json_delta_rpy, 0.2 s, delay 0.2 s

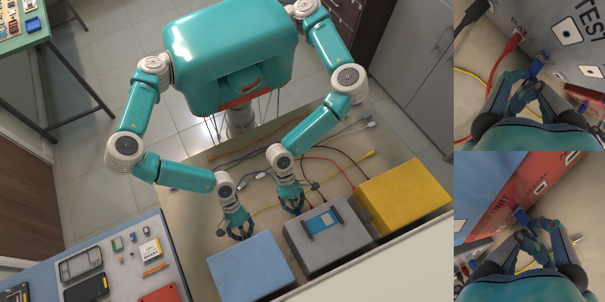R 577 -203 34, 57 1 -82, -82 -3 -57, 0, tips 0 24 80, 13 0 123, 0 -5 97, -13 0 124. L 566 -12 39, 57 2 -82, 82 3 57, 0, tips 0 -24 80, 8 0 123, 0 5 97, -8 0 124. Base. Camera 774 -205 1021, -46 6 -89, 36 92 -13

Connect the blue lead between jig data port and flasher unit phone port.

{"left": {"position": {"x": 1.9, "y": 0.6, "z": -1.1}, "index": {"index_x": -1.1, "index_y": 0.0, "index_z": -0.1}, "ring": {"ring_x": 2.2, "ring_y": 0.0, "ring_z": -0.2}}}
